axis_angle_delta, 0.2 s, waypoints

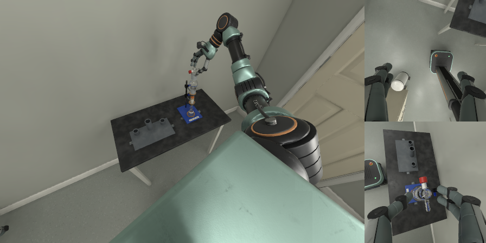R 578 -530 425, 36 34 -87, 92 -31 25, 48, tips 0 -33 145, 12 32 147, -12 32 146. L 314 325 484, 0 0 -100, 0 -100 0, 126, tips 0 75 145, 12 -74 147, -12 -74 147. Base. Camera 111 -47 799, 47 -38 -80, -63 -78 0

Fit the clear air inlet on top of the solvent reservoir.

right position: -0.8 -0.7 3.2; rotation: 0.73 -0.68 0.00 2.3; gripper: 7.0; thumb: 0.0 -1.1 0.0; index: 0.0 1.1 0.0; middle: 0.0 1.1 0.0
left position: 0.0 0.0 0.0; rotation: -0.54 -0.84 -0.04 0.1
